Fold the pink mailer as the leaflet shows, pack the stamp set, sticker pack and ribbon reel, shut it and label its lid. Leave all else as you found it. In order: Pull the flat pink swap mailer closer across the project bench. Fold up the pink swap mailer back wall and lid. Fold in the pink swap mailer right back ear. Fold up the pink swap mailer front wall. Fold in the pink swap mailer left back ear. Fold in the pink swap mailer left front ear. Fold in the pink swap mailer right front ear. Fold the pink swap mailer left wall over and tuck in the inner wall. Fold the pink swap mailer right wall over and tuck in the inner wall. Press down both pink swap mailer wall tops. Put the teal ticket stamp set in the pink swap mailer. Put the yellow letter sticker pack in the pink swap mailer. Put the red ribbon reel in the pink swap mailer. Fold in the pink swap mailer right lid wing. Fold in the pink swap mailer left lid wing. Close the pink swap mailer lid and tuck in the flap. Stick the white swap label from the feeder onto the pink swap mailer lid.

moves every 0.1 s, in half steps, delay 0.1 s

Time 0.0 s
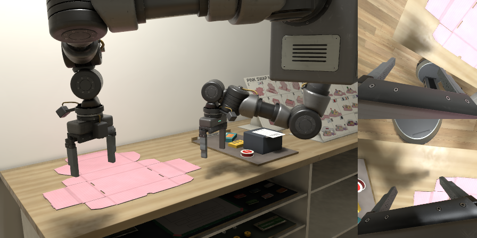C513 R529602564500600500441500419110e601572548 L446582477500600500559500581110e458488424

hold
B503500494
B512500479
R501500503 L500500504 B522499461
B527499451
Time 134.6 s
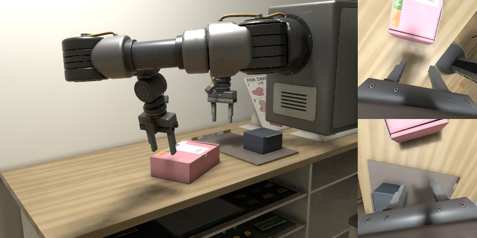C513 R543590627500600500413500550060e594500595 L488590532513597522586500449060e450513464

hold
hold
hold
hold
hold
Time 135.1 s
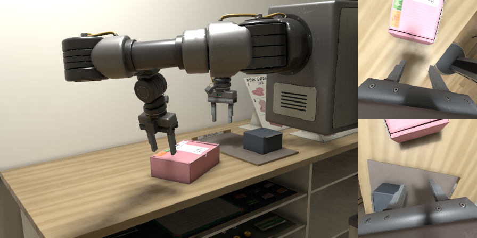C513 R543590627500600500413500550060e594500595 L488590532513597522586500449060e450513464

done
